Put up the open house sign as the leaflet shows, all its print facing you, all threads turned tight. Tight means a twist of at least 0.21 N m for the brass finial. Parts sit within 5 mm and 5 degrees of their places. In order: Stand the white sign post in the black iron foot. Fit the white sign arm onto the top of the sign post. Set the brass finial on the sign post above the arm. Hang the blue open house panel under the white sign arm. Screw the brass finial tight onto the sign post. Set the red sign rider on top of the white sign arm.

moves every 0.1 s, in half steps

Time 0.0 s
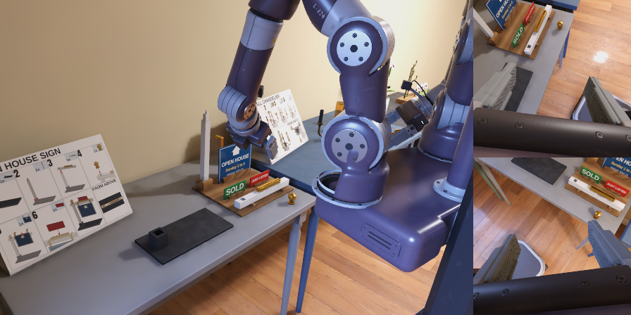C524 R609593506428569511504488599094e643487480 L519594477526568568585517451094e528491424

hold
R501494499 L500494500
R501480499e499482499 L500480500e500482500
R500462500e500464500 L501462499e501464499
R500450500e498452496 L501450499e503452497
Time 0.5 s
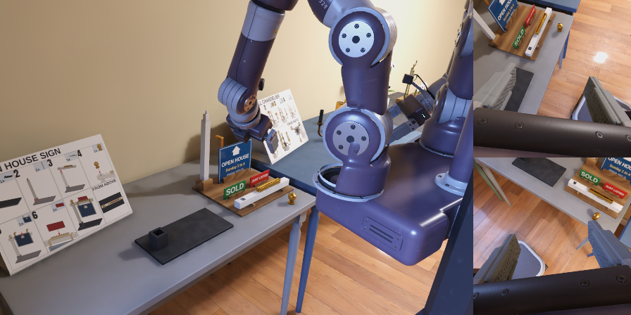C524 R609588506429569511504488599094e643483479 L519588477526568568585517451094e528487424

R501448499e497452492 L501448499e506452497
R501450499e497452494 L501450499e503452497
R500454497e500456503 L500454497e499456501
R499466499e506462514 L500466500e490462505
R500482500e508478515 L500482500e489478506
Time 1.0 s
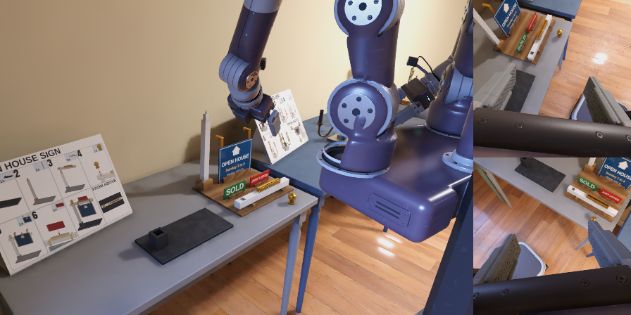C524 R609577506428569511504488599094e643471479 L519577477526568568585517451094e528475424

hold
hold
hold
hold
hold
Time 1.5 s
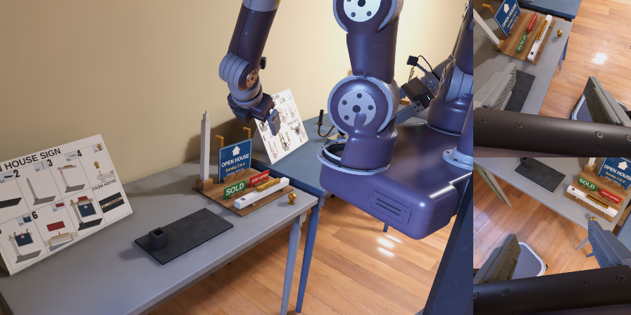C524 R609577506428569511504488599094e643470480 L519577477526568568585517451094e527474424

B505499501
B514498504
B526496507
B537494509
B547493511
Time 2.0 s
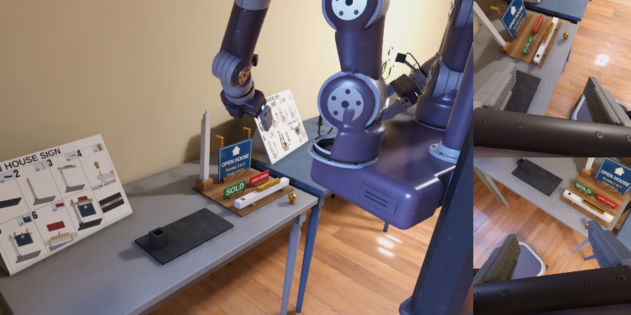C524 R603577516428569510502488599094e638470490 L513577485524568569586517453094e523474432

B554492514
B561491516
B565490517
B567490517
B568490517
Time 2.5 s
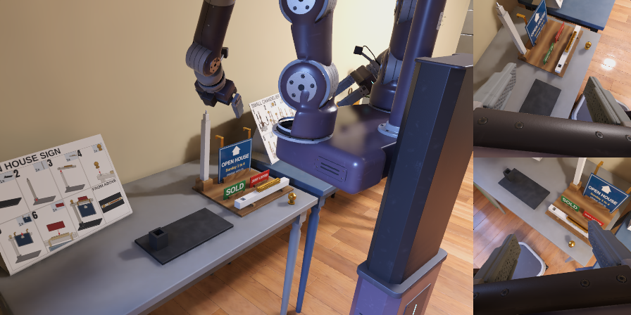C524 R582577545428569506497488599094e619470519 L494577510520568570589517458094e508474455

B567490517
B562491516
B556492514
B550493512
B541493510
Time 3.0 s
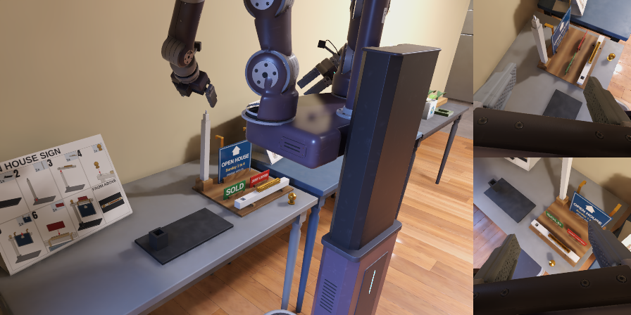C524 R560577571428569502491488599094e599470548 L475577531517569571591517462094e491474477

B530495508
B519497505
hold
hold
hold
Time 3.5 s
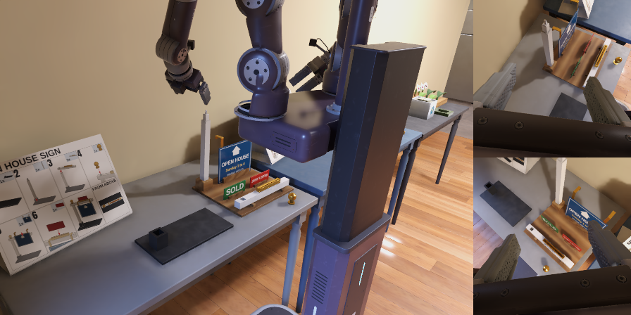C524 R556577576428569501490488599094e593470556 L471577535516568571591517463094e487474484

B502499495
B504496482
B507493466
B507491459
B506492466
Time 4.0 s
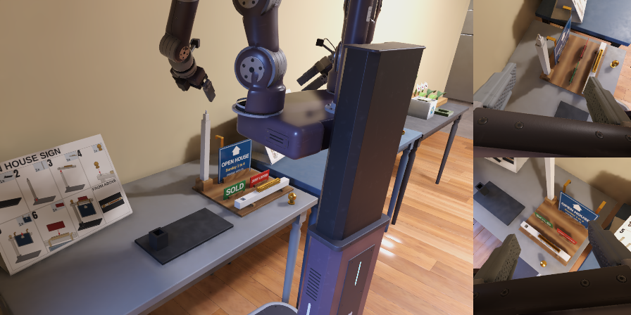C524 R564577581428569508499488599094e598470557 L475577548522568569588517455094e486474493

B503496483
hold
hold
hold
hold
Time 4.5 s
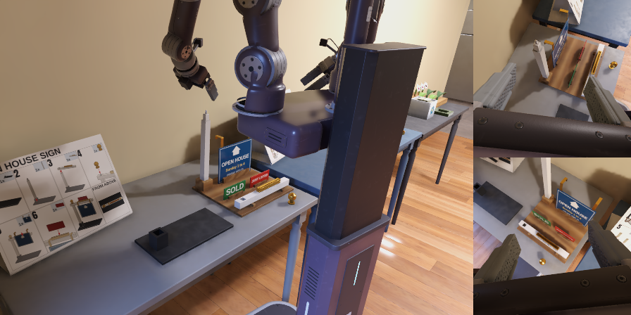C524 R565577581428569509501488599094e601470557 L476577549523568569587517454094e487474497

hold
hold
hold
hold
hold
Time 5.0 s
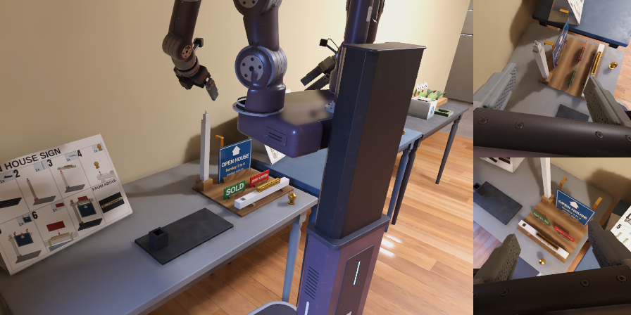C524 R566577581428569509501488599094e600470557 L476577549523568569587517454094e486474497

R500504497 L500504497
R500518500e500518500 L500516500e500518500
R501534501e500534500 L501534501e500536500
R500546500e501546501 L501546501e499546501
R501548499e503548506 L501548499e496548502
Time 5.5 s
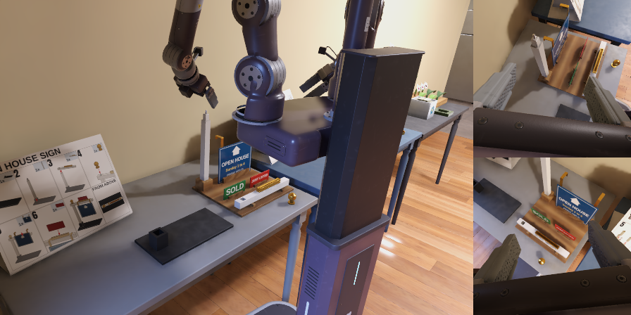C524 R566585581428569509501488599094e601476558 L477585550523568569587517453094e486481497

R501544499e500544500 L500544497e500544500
R500530500e497534489 L500530497e507534496
Le507518496
hold
hold
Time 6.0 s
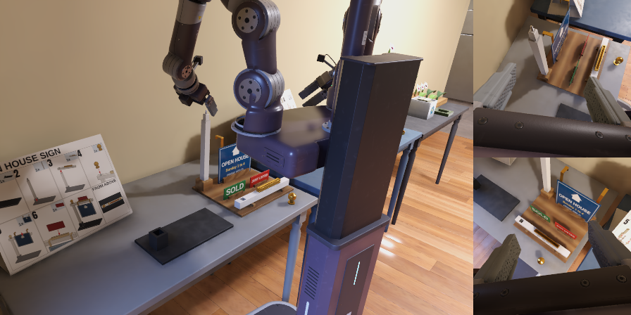C524 R566590581428569509501488599094e600483556 L476590549523568569587517454094e487487497

R501500499
hold
R499500501500498497493 L504504501500504500500
R486500515503486491500 L526520505494516500500
R471498531502472483494 L548540507487528499500
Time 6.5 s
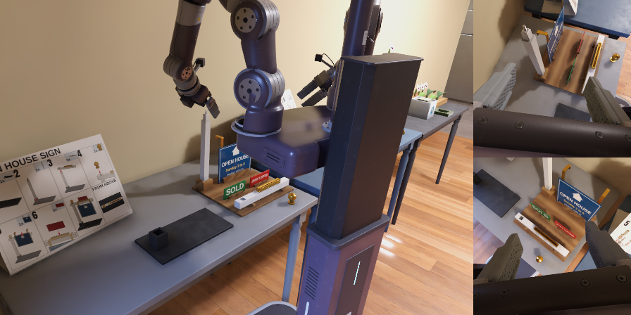C524 R564590583431572505494487599080e599483557 L480593550528570565583516447094e486488498

R458498548503460476500 L572560510482542499500
R450498560505452472493 L584574513480552501500
R446496567505448469500 L590580513479556505500
R446494570506446467493 L592580510478556509500
R447494568506448467500 L592580510479554513500
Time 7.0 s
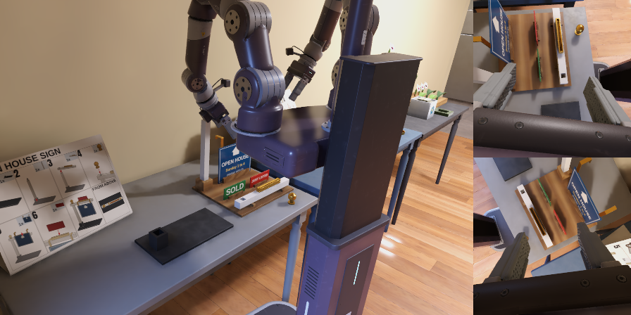C524 R550590599456588481448493585067e587483566 L502613553549581532549504413094e485498518

R452494562506452470493 L589580510482554516500
R463496548505462477500 L588580511484554518500
R474496533504472484500 L587578510488554519500
R486496517503486491500 L585578511491552522500
L584578513495552523493
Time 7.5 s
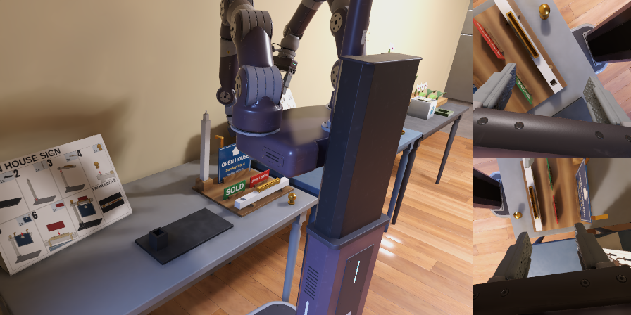C524 R542589609477594475428501569060e577487575 L524634557541591498503496400094e502513541

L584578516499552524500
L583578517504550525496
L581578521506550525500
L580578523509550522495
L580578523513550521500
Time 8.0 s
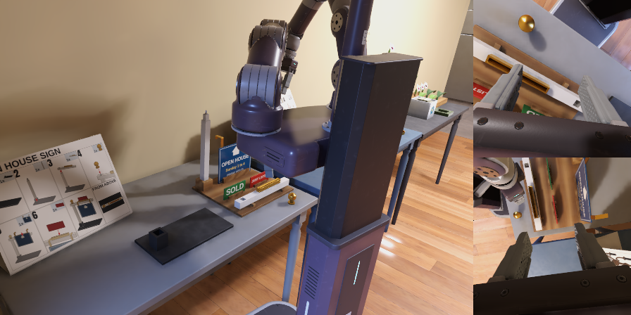C524 R542589609477594475428500569060e577487575 L545655562516598487459495409078e530530553

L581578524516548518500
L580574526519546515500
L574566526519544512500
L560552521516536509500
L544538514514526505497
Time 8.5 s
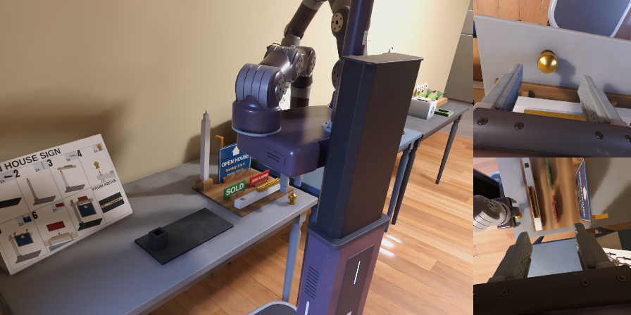C524 R542589609477594475428500569060e577487575 L563673568500600497428498430078e553548551

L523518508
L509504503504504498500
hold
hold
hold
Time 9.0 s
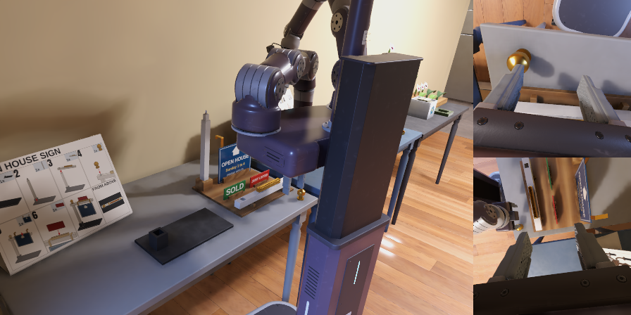C524 R542589609477594475428500569060e577487575 L565674569500600500426500433075e556551550

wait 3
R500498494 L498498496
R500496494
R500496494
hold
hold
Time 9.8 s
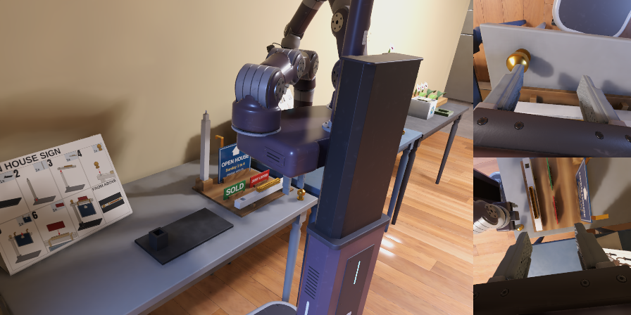C524 R542589608477594475428500569060e577487575 L565674569500600500426500433075e556550550

hold
L519496515500502500500
L539494531500506500500
L548492539500506500500
R500498497 L542494534501504501500
L525494520
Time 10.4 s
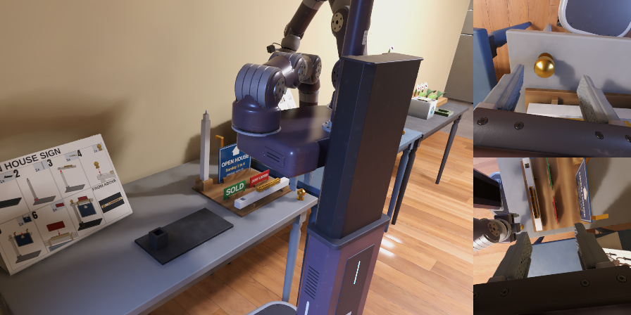C524 R543589609477594475428500569060e577487575 L573673577500600500424500435075e558554549

L507496504500502500500
hold
hold
L501516499
L501532499
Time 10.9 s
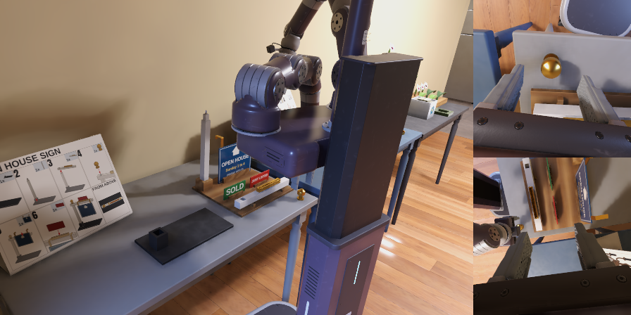C524 R542589608477594475428500569060e577487575 L574674577500600500423500436075e559555549

L501540499
L500538500
L500532497
L500518497
hold
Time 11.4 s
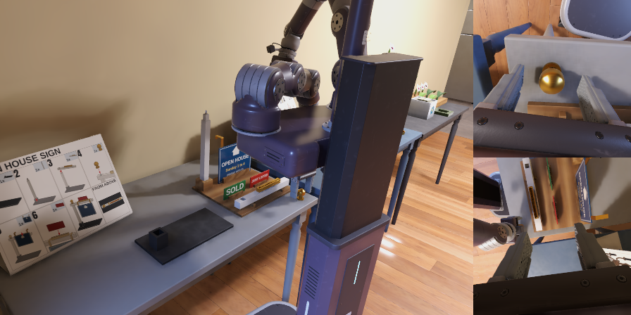C524 R542589609477594475428500569060e577487575 L574683578500600499423499436075e558565549

hold
hold
R500502497 L500500497
R500508497e500510500 L499508499e501508501
R500514497e500516500 L499514499
Re501514499 L500510497
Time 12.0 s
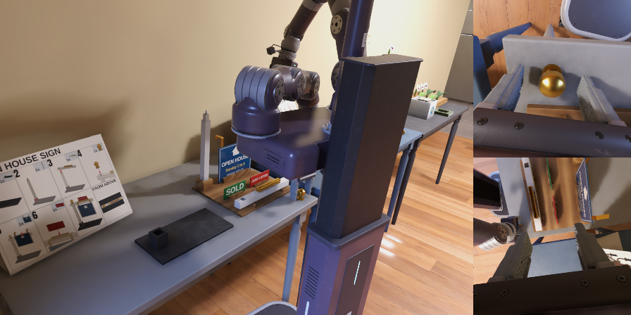C524 R542591609477594475428500569060e577489575 L574685578500600499423499436075e559567549

L501500499
R498498496
hold
hold
L499498499500500500460
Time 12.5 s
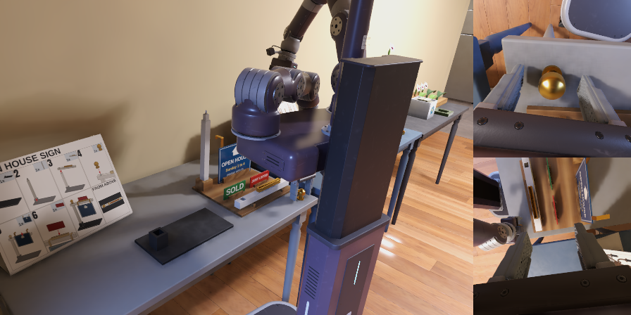C524 R542592608477594475428500569060e577489575 L574685578500600500423500436075e559567549

L499498499500500500460
L500498497500500500460
hold
hold
L499498499501500499460
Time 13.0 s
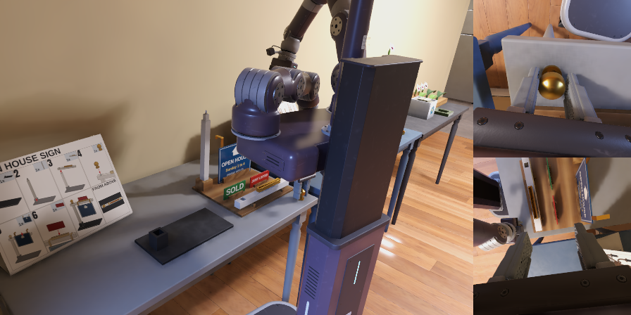C524 R542592608477594475428500569060e577489575 L574685578500600500423500436033e559567549

L499498499501500499464
hold
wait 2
L500468497
R500498497 L497436497
L484408493500496500500
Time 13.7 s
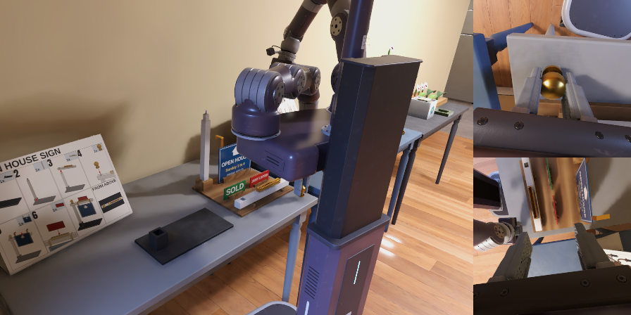C524 R542592609477594475428500569060e577489575 L574679578501600500423501436031e559560549

L466396484499492501500
L440398476499486501500
L417410469499480501500
L405420463499472501500
L401424462499468501500
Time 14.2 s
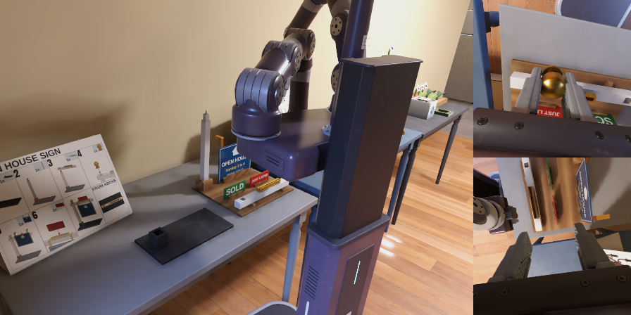C524 R542592608476594475428500569060e577489575 L558656572501600501433501426031e549533550

L400426461499464501500
L400426461499462501500
L401426459499458501500
L400426461499456501500
L398428459499452501500
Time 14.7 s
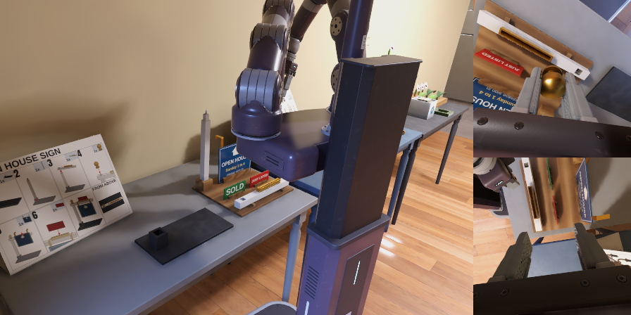C524 R542592608476594475428500569060e577489575 L533637562501600501463501407031e530512545

L397428461499448501500
L395432460499444501500
L393438460499442501500
L388442458499438501500
L388446458499436501500
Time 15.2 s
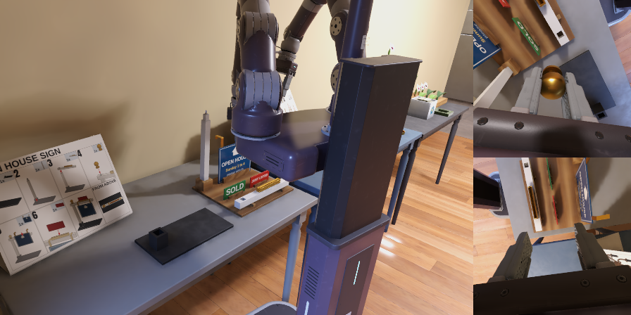C524 R542592608476594475428500569060e577489575 L506620552501600501512501401031e510497531

L385450458499434501500
L387450457499434501500
L385450458502434504500
L385450458504434507500
L385450458507436507500
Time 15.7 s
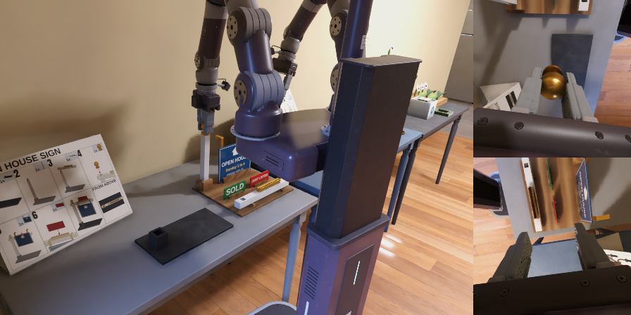C524 R542592608477594475428500569060e577489575 L477608542499600503565503424031e496489514

R497498497 L385450456507436507500
R477502489 L389456446509436505500
R451508482 L396462433511438505500
R433512475 L408474414514438505500
R423512471 L422484399514436505500
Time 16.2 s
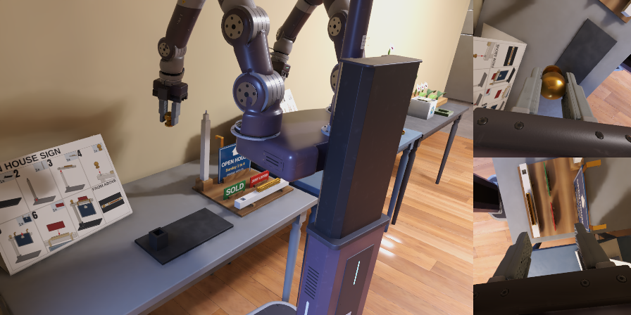C524 R533593606477594475428501569060e572491575 L451598527493599511595510471031e489485499

R420512471 L436492387516436504500
R420514471500500503500 L442494383517438502500
R420514471 L447496381518440501500
R420512471 L447498381518440501500
R420512471 L447500381518442498500
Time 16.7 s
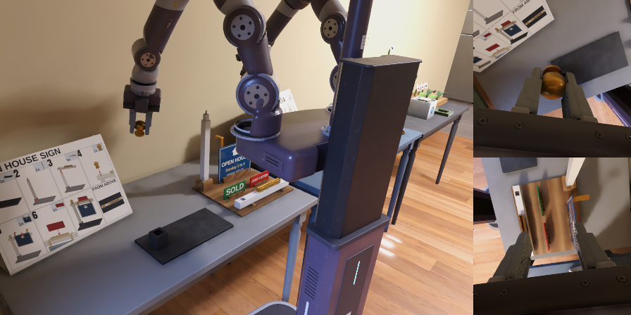C524 R512597598477594475428501569060e561495574 L435597498483596521596511526031e485485483

R418512473 L447498381520446497500
R418514473 L448498383520450497500
R420512471 L448498383517452497500
R420512471 L451498386515456495500
R423512474 L454496394515462495500
